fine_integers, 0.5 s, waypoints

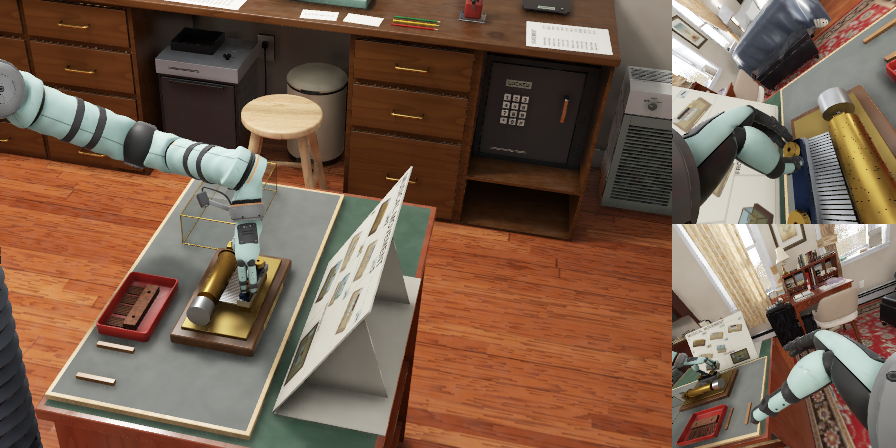R 411 -136 1079, -5 91 -41, 99 1 -10, 81, tips 13 -10 103, 18 89 104, 3 90 105. L 517 398 903, -1 1 -100, -74 67 1, 24, tips 14 -20 104, 18 -57 105, 3 -57 105. Base. Camera 1328 -485 1894, -47 67 -58, 80 59 4
41079,-13572,107926,-15378,-14483,-8831,8060,1261,-1034,10330,1782,8898,10428,339,8962,10528,51727,39786,90293,12741,-28676,-146,2353,1395,-2046,10389,1786,-5650,10521,326,-5667,10487,0,0,0

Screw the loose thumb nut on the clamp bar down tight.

41117,-13597,107910,-15371,-14544,-8707,8060,1259,-1032,10331,1785,8896,10429,338,8961,10529,51799,39774,90284,26077,-17524,-62,2728,1305,-1945,10427,1787,-5910,10525,326,-5837,10487,1,-7,8
